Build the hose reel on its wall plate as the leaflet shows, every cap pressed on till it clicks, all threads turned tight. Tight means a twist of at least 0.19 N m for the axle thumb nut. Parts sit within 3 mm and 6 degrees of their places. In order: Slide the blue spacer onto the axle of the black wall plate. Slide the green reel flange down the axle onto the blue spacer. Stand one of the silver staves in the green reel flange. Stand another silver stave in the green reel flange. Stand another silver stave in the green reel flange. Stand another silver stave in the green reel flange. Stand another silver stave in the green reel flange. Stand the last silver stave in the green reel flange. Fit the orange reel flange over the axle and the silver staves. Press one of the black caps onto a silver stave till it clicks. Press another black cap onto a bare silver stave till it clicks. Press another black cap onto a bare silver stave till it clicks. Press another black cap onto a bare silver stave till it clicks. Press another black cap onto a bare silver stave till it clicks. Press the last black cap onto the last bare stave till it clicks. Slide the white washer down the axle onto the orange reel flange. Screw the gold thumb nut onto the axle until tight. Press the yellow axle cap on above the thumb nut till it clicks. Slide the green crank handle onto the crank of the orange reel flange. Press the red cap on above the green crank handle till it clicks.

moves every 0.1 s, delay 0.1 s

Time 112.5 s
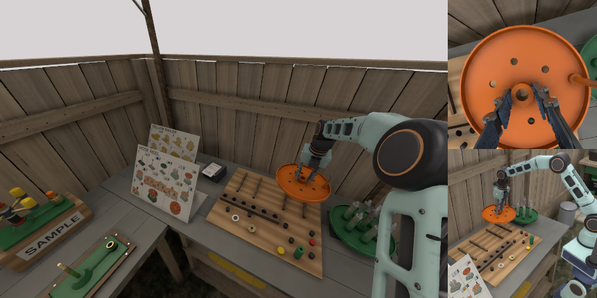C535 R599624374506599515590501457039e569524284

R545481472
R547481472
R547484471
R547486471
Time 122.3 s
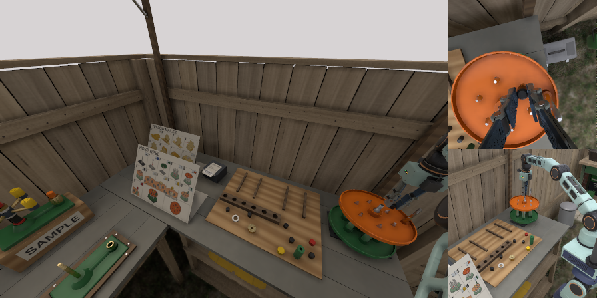C534 R673627341500600501591500459020e608552281

hold
R499503499
R498507497499500500500
R498513497
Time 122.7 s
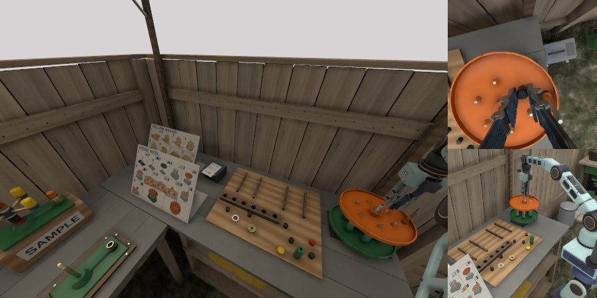C534 R673628341500600501591500459020e608551281

R499518499
R500518500
R501514500
R500511500
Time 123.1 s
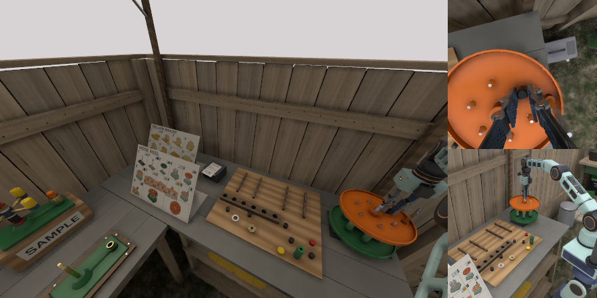C534 R672634341500600500591500460020e608552281

R500515500
R500519500
R500522500
R499523500
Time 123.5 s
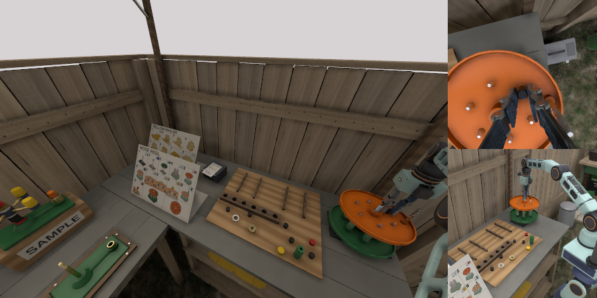C534 R673634342501600501591499460020e609552282

hold
hold
hold
R499510499
